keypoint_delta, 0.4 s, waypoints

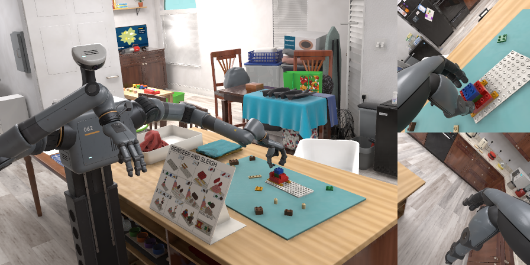R -243 454 1172, 0 100 0, 63 0 -78, 96, tips 17 -13 122, 29 106 123, 6 107 125, -18 107 121. L 308 749 1809, 0 100 0, -91 1 -41, 41, tips 16 -18 123, 26 -75 125, 6 -76 125, -13 -41 66. Base. Camera 862, -2 30 95, 100 8 0

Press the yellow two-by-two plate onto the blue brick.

R499500500501499501501499501t500500500 L497496498493499499503501500t500500500i500500500m500500500r500500500
